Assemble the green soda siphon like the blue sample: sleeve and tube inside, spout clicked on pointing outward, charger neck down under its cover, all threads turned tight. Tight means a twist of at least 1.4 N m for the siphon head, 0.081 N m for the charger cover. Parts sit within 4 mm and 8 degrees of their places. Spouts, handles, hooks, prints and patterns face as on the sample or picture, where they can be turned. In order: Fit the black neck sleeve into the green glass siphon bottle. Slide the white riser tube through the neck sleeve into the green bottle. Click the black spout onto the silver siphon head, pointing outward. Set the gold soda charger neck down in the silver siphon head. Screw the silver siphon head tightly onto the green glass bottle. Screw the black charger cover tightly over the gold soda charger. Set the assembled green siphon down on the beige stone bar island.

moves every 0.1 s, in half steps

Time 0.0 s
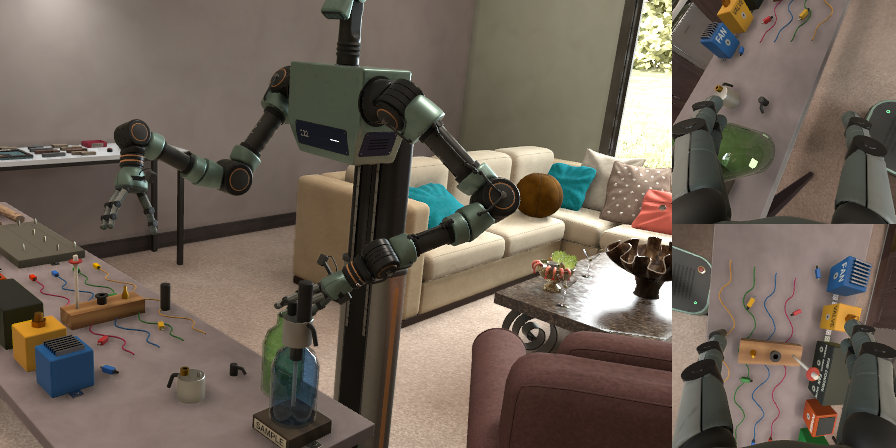C515 R381613640510592461446472420126t500425646i512574647m488574647e433592709 L488646600421561502536543583126t500575645i512426647m488426647e601579627

R500498502 L500498502t500499500i500501500m500501500
L490498499492508497500t500491500i500509500m500509500
L475500494477518494500t500488500i500512500m500512500
L455500488465528491500t500489500i500511500m500511500
L436502484455538486500t500492500i500511500m500511500
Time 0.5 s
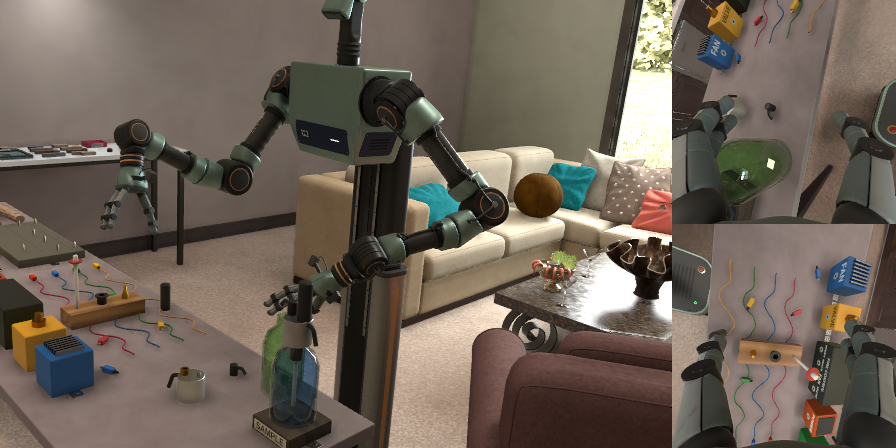C515 R382613640510592461446472420126t500425646i512574647m488574647e433591708 L481647597425566502550556566106t500563646i512439647m488439647e596585629

L424502479452540482500t500493500i500511500m500511500
L416500477454540480500t500494500i500511500m500511500
L412500478458538478500t500494500i500511500m500511500
L414500480466536475500t500494500i500511500m500511500
R502498504 L426498485476532476500t500493500i500504500m500504500
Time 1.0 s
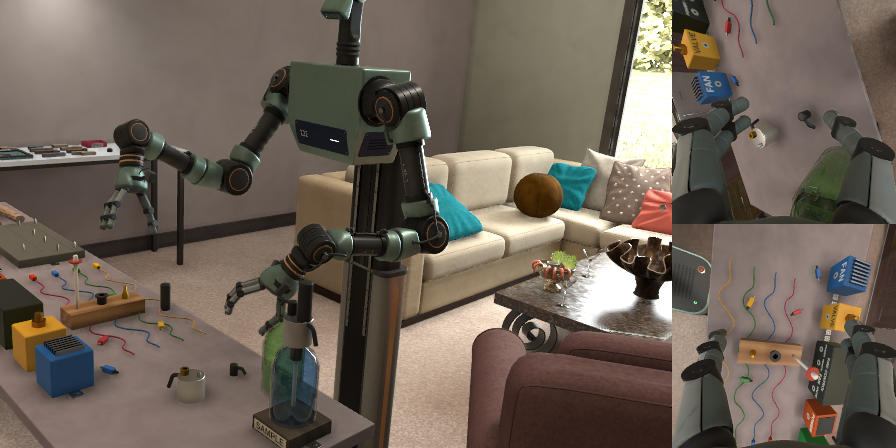C515 R381613640510592461446472420126t500425646i512574647m488574647e433591708 L458648591439579499577560521080t500553646i512456647m488456647e564605636

L441498489484526481500t500492500i500504500m500504500
L465498495491516487500t500491500i500504500m500504500
L486498499t500502500i500501500m500501500
L500498502t500493499i500509499m500509499
Lt500498500i500502500m500502500
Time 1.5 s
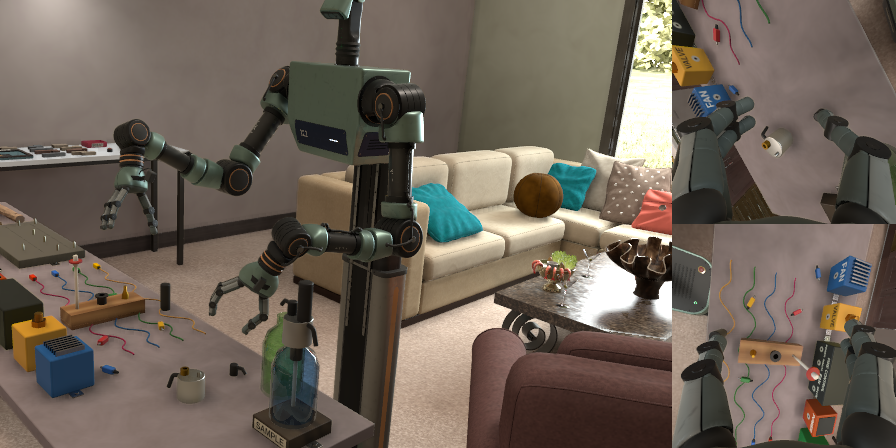C515 R381613641510592461446472420126t500425646i512574647m488574647e433592709 L452648590445584500583554509066t500545646i512461647m488461647e548607637

Lt500496500
Lt500498500
hold
L502496502i500499500m500499500
hold
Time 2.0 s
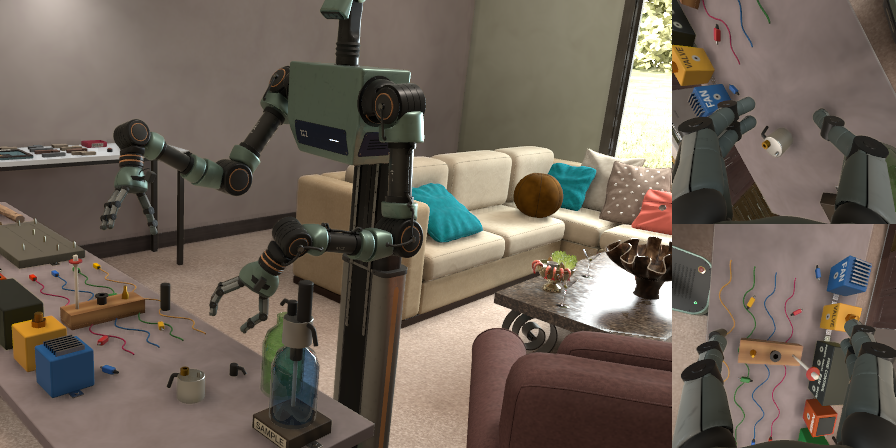C515 R381613641510592461446472420126t500425646i512574647m488574647e433592709 L452648590445584500583554509064t500542646i512460647m488460647e548607637

hold
hold
hold
B500499500
B502493496
B505482491
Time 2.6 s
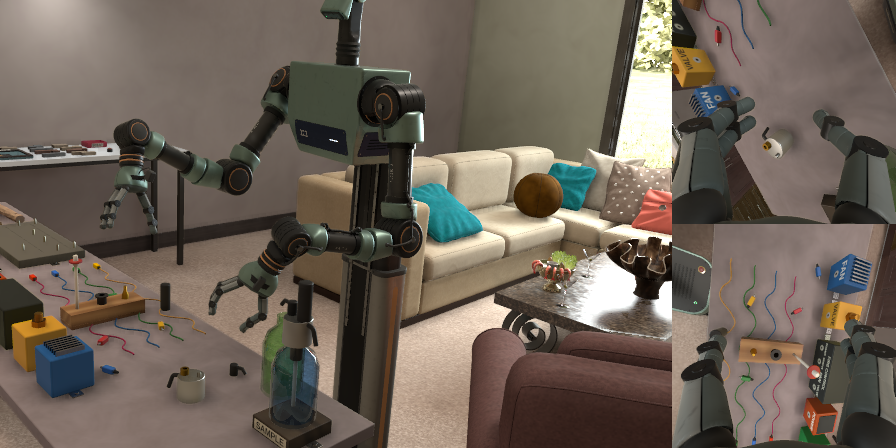C515 R380613642509592461446472421126t500425646i512574647m488574647e432592710 L450648591445583501583555509064t500542646i512460647m488460647e547607637

B509469485
B512459479
B515449474
B516442471
L500498504 B517438469
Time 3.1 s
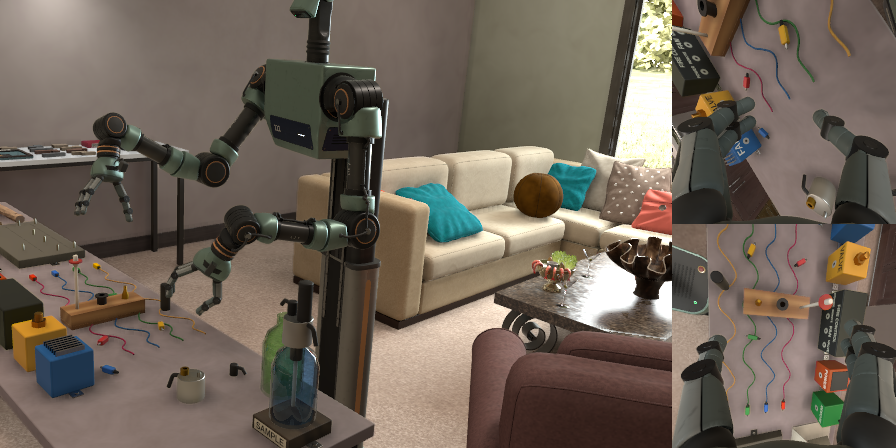C515 R353614672506592460439472426126t500425646i512574647m488574647e413591732 L418648615446584506584554501064t500542646i512460647m488460647e522607650

B517439469
B517439469
B516443471
B514449474
B512458479
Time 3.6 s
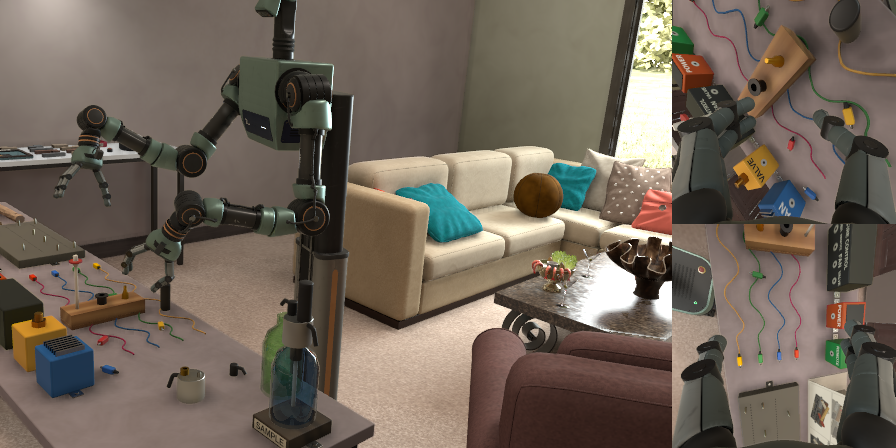C515 R325614710502591460431472433126t500425646i512574647m488574647e392592763 L384648646447584511584554492064t500542646i512460647m488460647e491607670

B509469484
B506480489
hold
hold
hold
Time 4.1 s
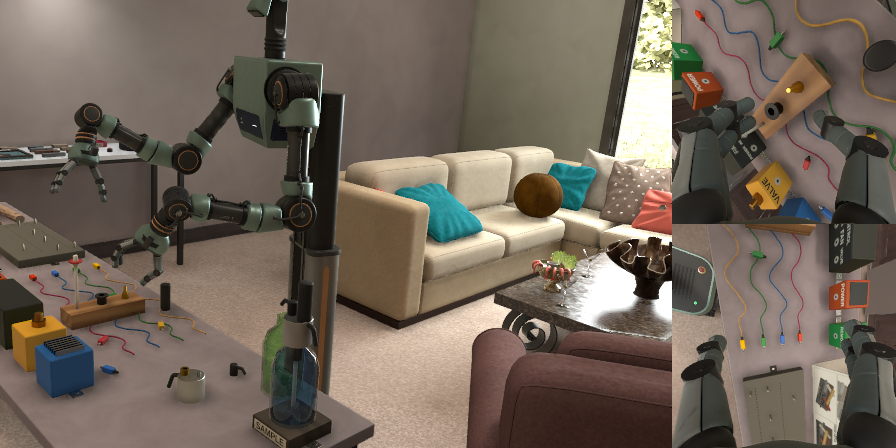C515 R321613718501592460430472435126t500425646i512574647m488574647e386592773 L378648653447584513583554490064t500542646i512460647m488460647e482607677

hold
hold
hold
hold
hold
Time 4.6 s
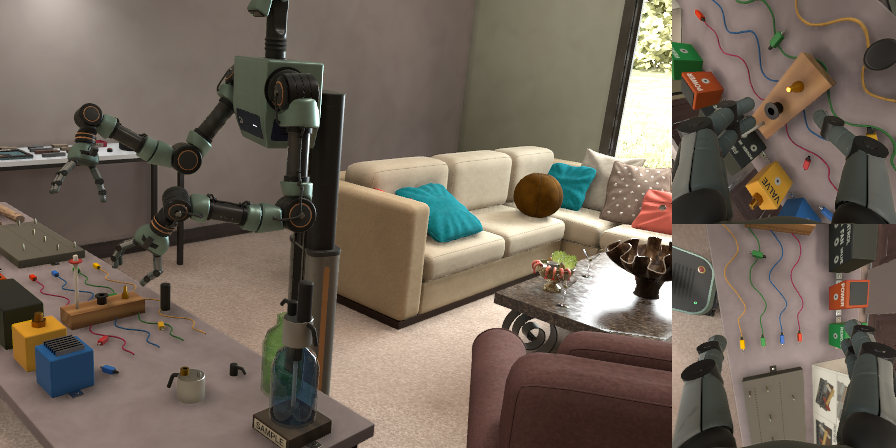C515 R320613719501592460430472435126t500425646i512574647m488574647e386592773 L377648653447584513583554490064t500542646i512460647m488460647e482607677

hold
hold
L481502494495508492500
L459504488490518481500
L442504485485526469500
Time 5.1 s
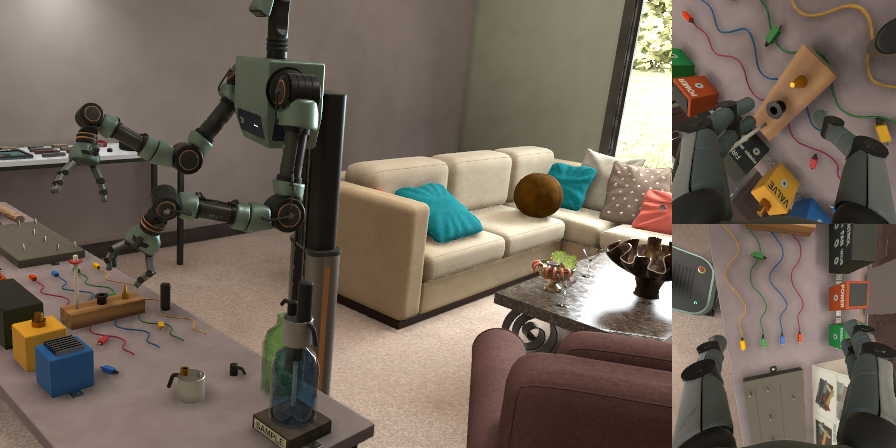C515 R321613718501592460430472435126t500425646i512574647m488574647e386592773 L372649651456589513587546481064t500542646i512460647m488460647e473607676

L438506483480532462500
L442506485478536456500
L457506488478534456500
L473504492482528461500
L488506497485520471500
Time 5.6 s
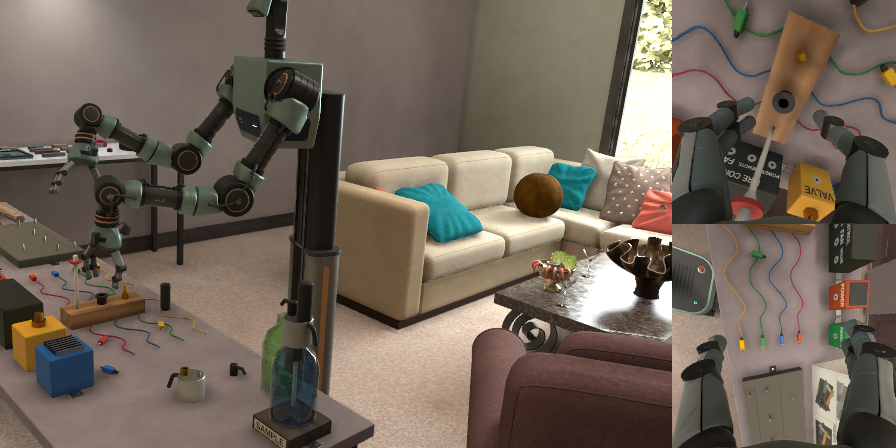C515 R320613718501592460430472435126t500425646i512574647m488574647e386592773 L361651648494600504586507450064t500542646i512460647m488460647e440597676

L496506500490512483500
L500508500495506492500
hold
hold
hold
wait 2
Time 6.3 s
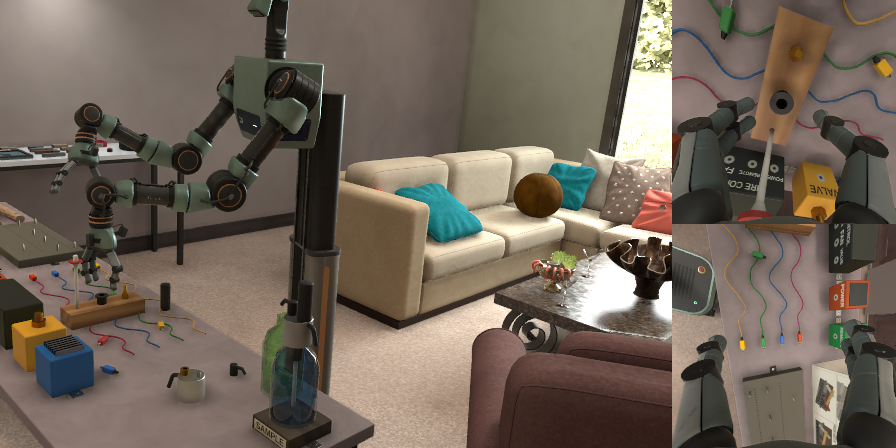C515 R320613718501592460430472435126t500425646i512574647m488574647e386592773 L360653647500600501585501447064t500542646i512460647m488460647e435594677

L502514502t500495500i500505500m500505500
L500530502
L500542502t500495500i500505500m500505500
L500542500t500495500i500505500m500505500
L502534502t500495500i500505500m500505500
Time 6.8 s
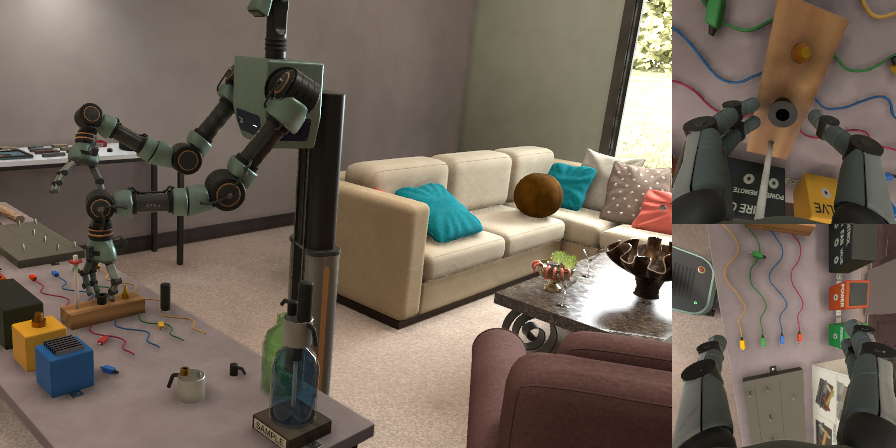C515 R320613718501592460430472435126t500425646i512574647m488574647e386592773 L360662647500600501585501447052t500535646i512466647m488466647e434594676

L502520502t500495500i500505500m500505500
L502508502t500495500i500505500m500505500
Lt500494500i500506500m500506500
Lt500494500i500506500m500506500
Lt500494500i500506500m500506500
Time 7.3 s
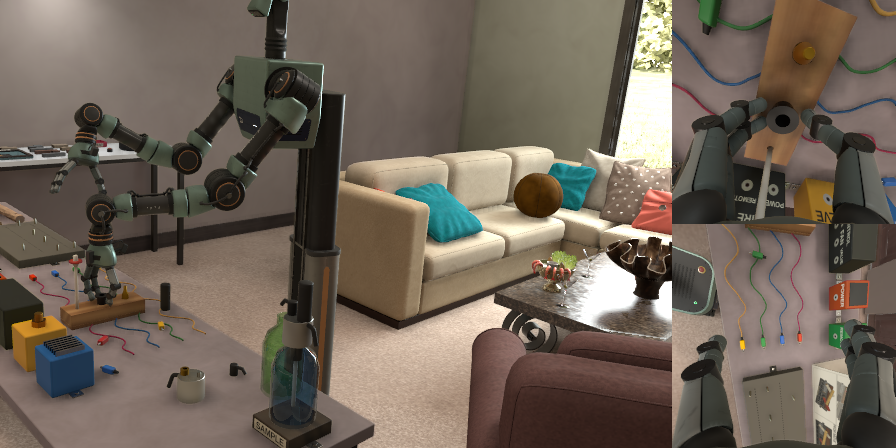C515 R320613718501592460430472435126t500425646i512574647m488574647e386592773 L360664648500600501585501447035t500527646i512474647m488474647e434593676

Lt500494500i500506500m500506500
Lt500494500i500506500m500506500
Lt500494500i500506500m500506500
Lt500494500i500506500m500506500
Lt500494500i500506500m500506500
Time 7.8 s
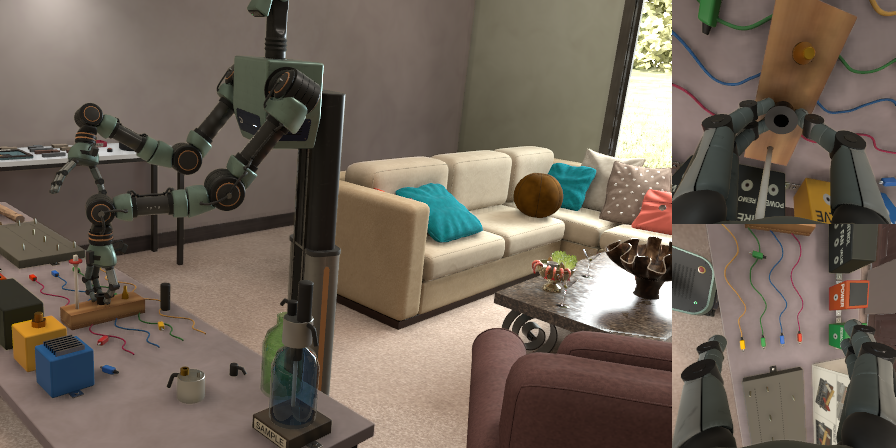C515 R320613718501592460430472435126t500425646i512574647m488574647e386592773 L360664648500600501585501447019t500518646i512482647m488482647e434594676

Lt500499500i500506500m500501500
Lt500496498i500503498m500503498
Lt500491496i500506497m500507497
Lt500486494i500509496m500510496
Lm500510497
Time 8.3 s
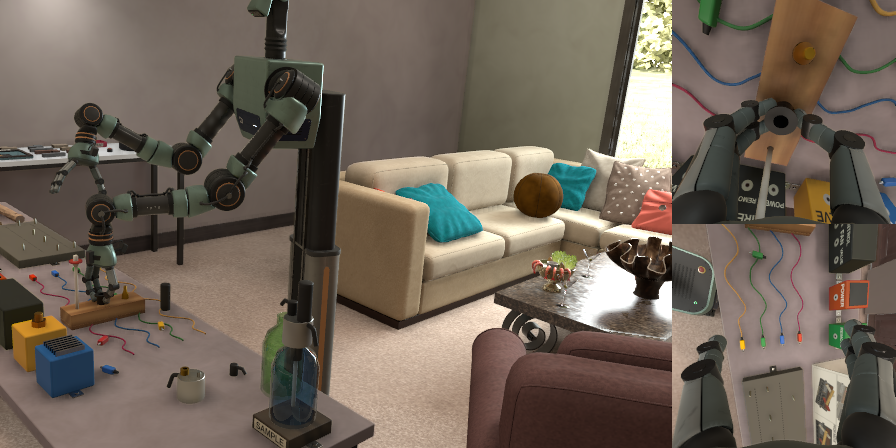C515 R320613718501592460430472435126t500425646i512574647m488574647e386592773 L360664648499600501585501447015t500516645i512484646m488484646e434594676

Li500510497
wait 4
L504496500
hold
hold
hold
L504490500
L504478500
L504464500500498500500
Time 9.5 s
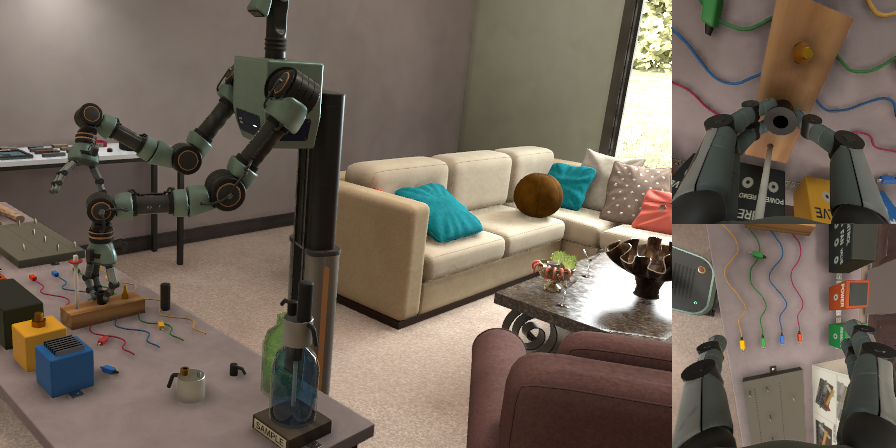C515 R320613718501592460430472435126t500425646i512574647m488574647e386592773 L360662647499600501585501447015t500516645i512484646m488484646e434594676

L506454499502498500500
L512446495510498501500
L521442488520498504500
L532446479529498507500
L543452470535498509500
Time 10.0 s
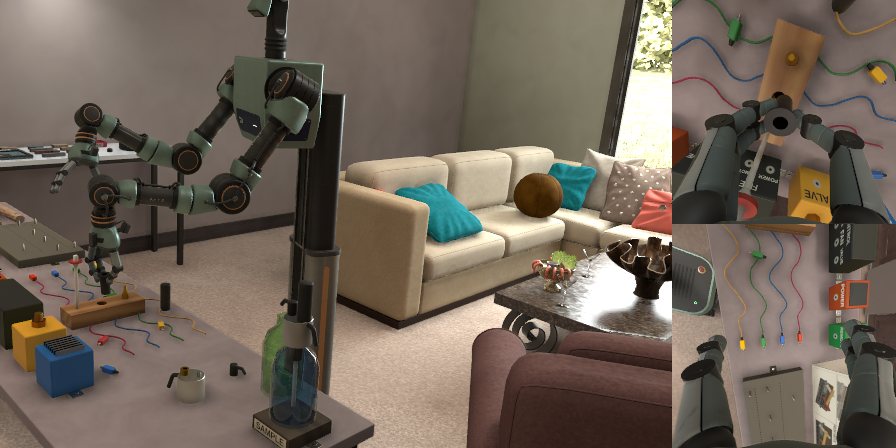C515 R320613718501592460430472435126t500425646i512574647m488574647e386592773 L364649645496599514585511449014t500515645i512485646m488484647e439595670

L555458461537498509500
L564462452537500509500m500511496
L575460441535498509500
L580460433533496507500
L582460426527494506500
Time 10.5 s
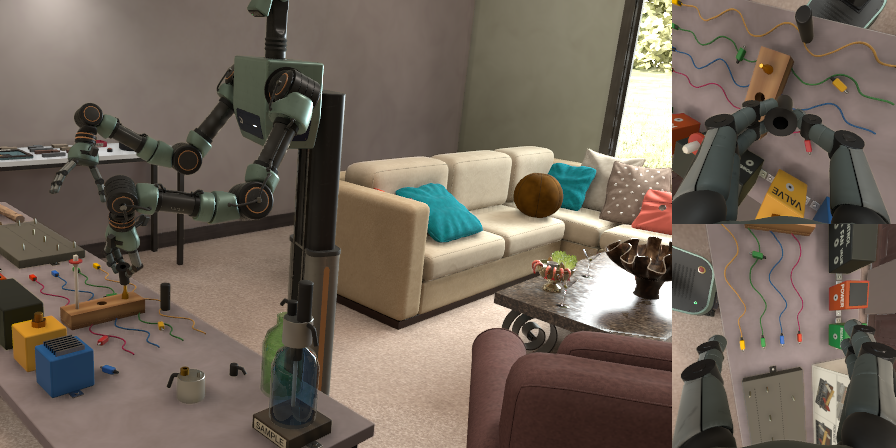C515 R320613718501592460430472435126t500425646i512574647m488574647e386592773 L381638632488589544585532458014t500516645i512485646m488484646e456593648

L583458420522490504500
L583458420516488503500
L581458416512486501500
L579462415506484499500
L577462415502482498500
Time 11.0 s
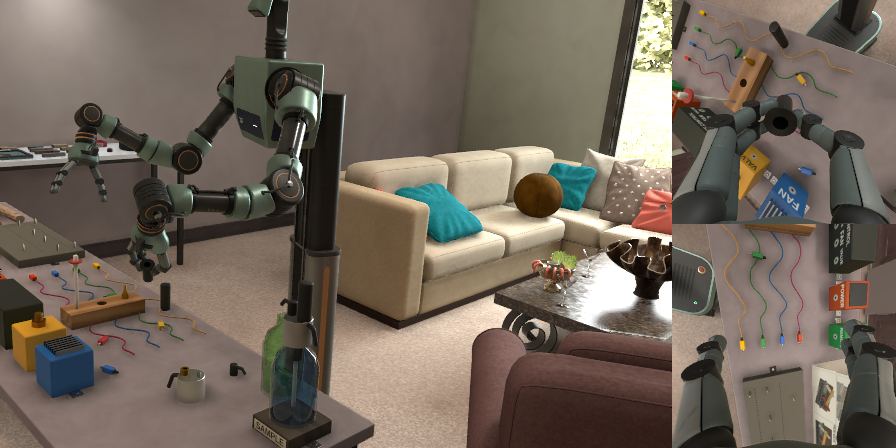C515 R320613718501592460430472435126t500425646i512574647m488574647e386592773 L402628609481582554588538473014t500516645i512485646m488484646e475582629

L571466419496482496500
L567468422493484495500
L553474439493486495500
L542480452494488497500
L524490476
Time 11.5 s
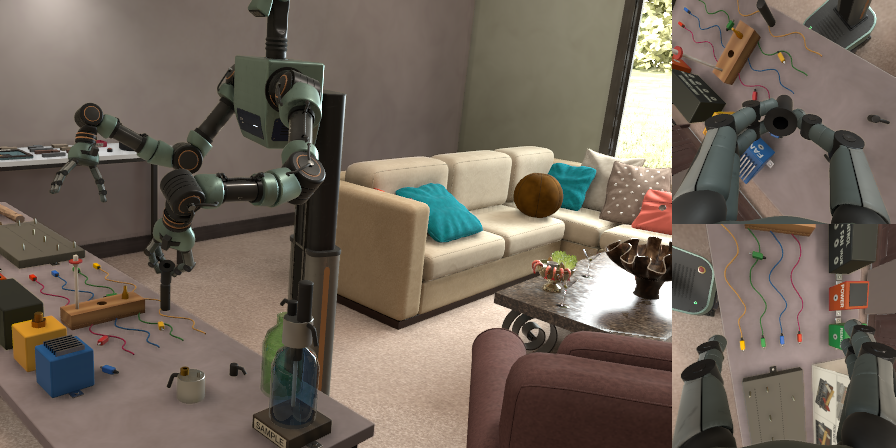C515 R320613718501592460430472435126t500425646i512574647m488574647e386592773 L417621589477585547593534484014t500516645i512485646m488484646e486571621

hold
L500496504
hold
hold
hold
L503498506
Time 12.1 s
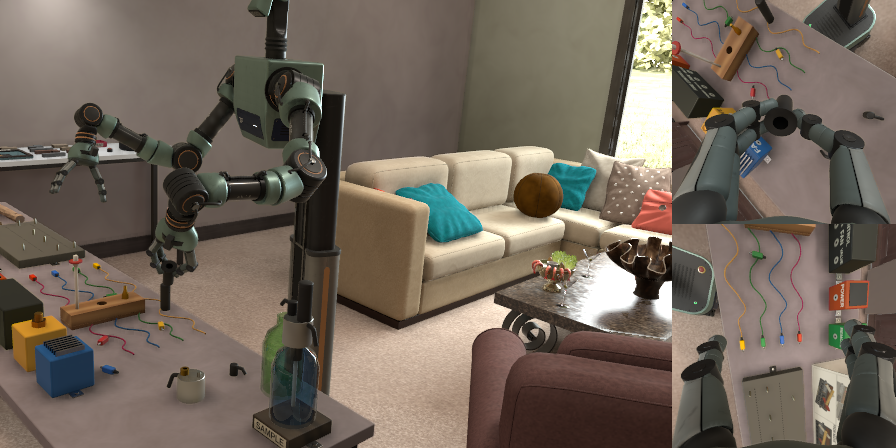C515 R320613718501592460430472435126t500425646i512574647m488574647e386592773 L418620588477585546593534484014t500516645i512485646m488484646e486570620

L501498508
hold
Lt500490496i500509496
hold
hold
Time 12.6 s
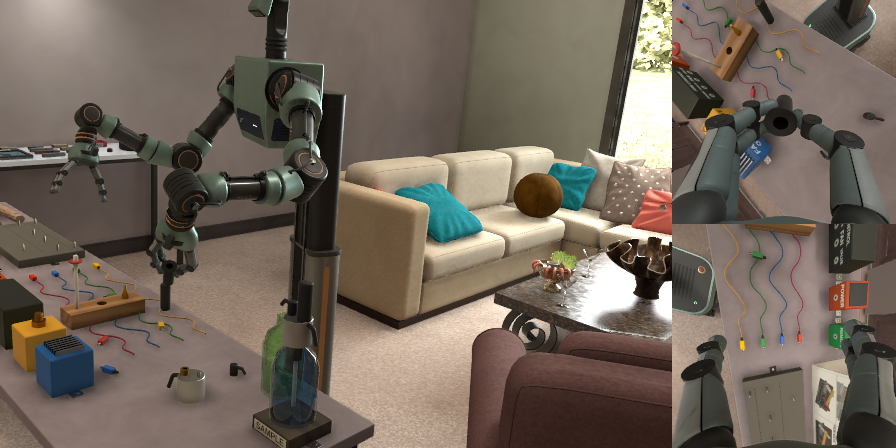C515 R320613718501592460430472435126t500425646i512574647m488574647e386592773 L418621588477585546593534484014t500516645i512485646m488484646e486570620

B501500504
B502500516
B504501534
B506501549
B507502560
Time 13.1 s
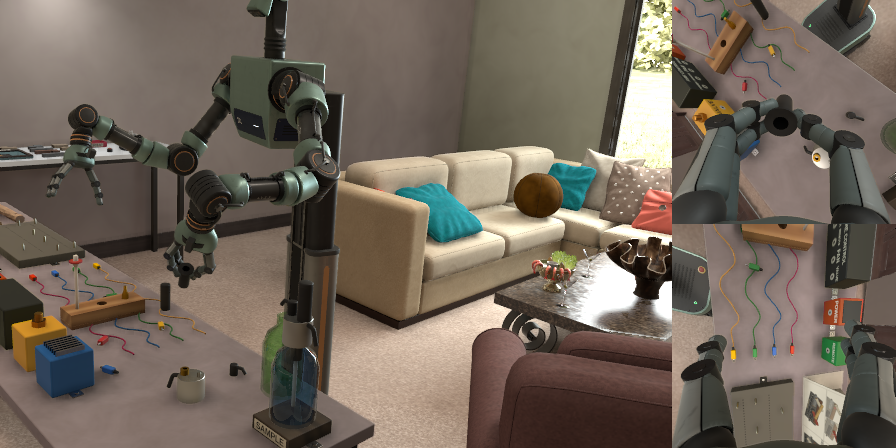C515 R322613705504591460436472429126t500425646i512574647m488574647e383592764 L431620584473586544594534492014t500516645i512485646m488484646e496570621

B508502566
B508502565
B507501560
B506501549
B504501534
